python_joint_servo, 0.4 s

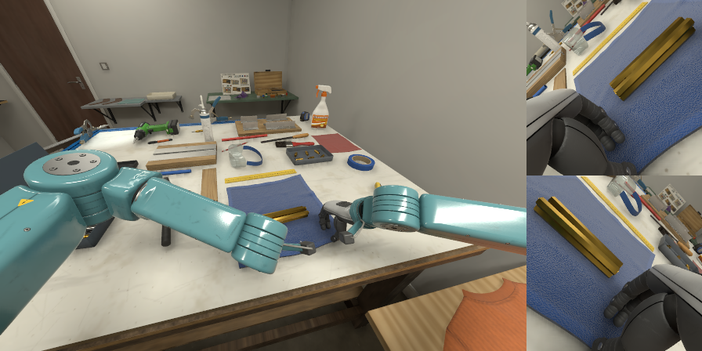R joints 90 58 -92 125 49 -65 61, 481 -190 17, 1 0 -100, 96 27 1, 26, tips 15 26 124, 21 67 125, 4 67 125. L joints 100 11 -103 119 55 -99 124, 421 17 16, 0 0 -100, -96 -27 0, 25, tips 15 -26 124, 21 -67 125, 4 -67 125. Torso joints 287. Base. Head 0 35. Camera 163 0 439, 82 0 -58, 0 -100 0
right.servo_j([1.570, 1.004, -1.604, 2.190, 0.852, -1.128, 1.067])
right.gripper.move(0.026)
right.move_thumb(0.015, 0.026, 0.124)
right.move_index(0.021, 0.067, 0.125)
right.move_middle(0.004, 0.067, 0.125)
left.servo_j([1.747, 0.200, -1.790, 2.073, 0.958, -1.731, 2.162])
left.gripper.move(0.025)
left.move_thumb(0.015, -0.026, 0.124)
left.move_index(0.021, -0.067, 0.125)
left.move_middle(0.004, -0.067, 0.125)
torso.move(0.287)
base.move(0.000, 0.000, 0.000)
head.move(0.000, 0.618)

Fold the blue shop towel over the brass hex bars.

right.servo_j([1.567, 0.989, -1.605, 2.166, 0.857, -1.122, 1.059])
right.gripper.move(0.012)
right.move_thumb(0.015, 0.034, 0.125)
right.move_index(0.021, 0.059, 0.125)
right.move_middle(0.004, 0.060, 0.125)
left.servo_j([1.743, 0.205, -1.796, 2.059, 0.952, -1.716, 2.147])
left.gripper.move(0.011)
left.move_thumb(0.015, -0.034, 0.125)
left.move_index(0.021, -0.057, 0.126)
left.move_middle(0.004, -0.059, 0.125)
